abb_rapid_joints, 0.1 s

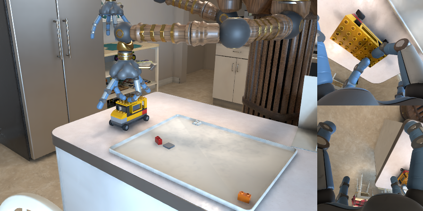R joints 51 106 -84 83 106 -98 -56, 751 -351 1233, 0 0 -100, 0 100 0, 195, tips 0 -110 179, 109 0 179, 0 109 179, -109 0 179. L joints 29 90 -92 74 91 -87 -15, 819 159 1022, 0 0 -100, -50 86 0, 14, tips 0 19 162, 141 0 162, 0 -15 161, -145 0 158. Torso joints 345. Base. Camera 1128 1309 1439, -35 -87 -35, -93 37 1
T_ROB_R: MoveAbsJ [50.5,106.4,-84.0,82.6,105.5,-97.7,-56.0], vmax, fine, tool0;
T_ROB_R: g_MoveTo 195.4;
T_ROB_R: Set_thumb [0.0,-109.6,178.9];
T_ROB_R: Set_index [109.4,0.0,179.0];
T_ROB_R: Set_middle [0.0,109.4,179.0];
T_ROB_R: Set_ring [-109.4,0.0,179.0];
T_ROB_L: MoveAbsJ [29.1,90.3,-92.3,74.2,90.7,-87.5,-14.8], vmax, fine, tool0;
T_ROB_L: g_MoveTo 13.6;
T_ROB_L: Set_thumb [0.0,18.6,161.5];
T_ROB_L: Set_index [141.5,0.0,161.6];
T_ROB_L: Set_middle [-0.1,-14.6,161.2];
T_ROB_L: Set_ring [-145.5,0.0,157.7];
Set_torso [344.6];
Set_base [0.0,0.0,0.0];

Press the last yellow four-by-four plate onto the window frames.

T_ROB_R: MoveAbsJ [50.2,106.5,-84.0,82.0,105.6,-97.9,-56.2], vmax, fine, tool0;
T_ROB_L: MoveAbsJ [28.9,90.5,-93.8,73.7,91.4,-86.3,-15.0], vmax, fine, tool0;
T_ROB_L: g_MoveTo 11.2;
T_ROB_L: Set_thumb [0.0,17.8,161.2];
T_ROB_L: Set_index [144.6,0.0,158.6];
T_ROB_L: Set_middle [-0.1,-12.2,160.2];
T_ROB_L: Set_ring [-143.6,0.0,159.1];
Set_torso [341.3];
